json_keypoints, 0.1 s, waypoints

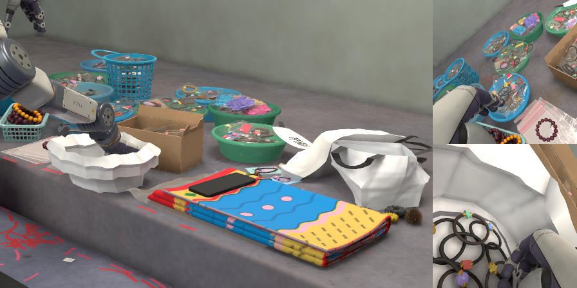R 494 -363 7, 8 -19 -98, 92 39 0, 0, tips 17 37 107, 19 52 108, 6 43 74, -10 40 67, -22 39 60. L 451 -9 360, 0 0 -100, -100 0 0, 96, tips 15 12 123, 21 -106 124, 4 -106 125, -13 -107 122, -28 -104 102. Camera -678 -1662 620, 73 62 -28, 66 -75 4
{"right": {"points": [483.9, -339.9, 123.9, 484.5, -367.1, 6.6, 502.8, -359.3, 6.6], "thumb": [17.4, 36.9, 107.1], "index": [19.0, 52.4, 108.2], "middle": [6.1, 43.3, 73.8], "ring": [-10.1, 40.2, 66.5], "little": [-21.7, 39.0, 59.8]}, "left": {"points": [451.3, -8.9, 479.7, 393.3, -8.9, 359.7, 509.3, -8.9, 359.7], "thumb": [15.1, 12.0, 123.1], "index": [21.1, -105.7, 124.2], "middle": [4.0, -106.2, 125.3], "ring": [-12.6, -106.9, 121.5], "little": [-28.2, -104.4, 102.2]}}

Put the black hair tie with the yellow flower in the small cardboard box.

{"right": {"points": [483.7, -340.3, 154.0, 484.2, -367.5, 36.7, 502.6, -359.7, 36.7], "thumb": [17.4, 42.9, 106.4], "index": [19.1, 48.0, 107.0], "middle": [5.9, 43.7, 74.2], "ring": [-10.2, 40.3, 66.4], "little": [-20.8, 38.6, 59.5]}}
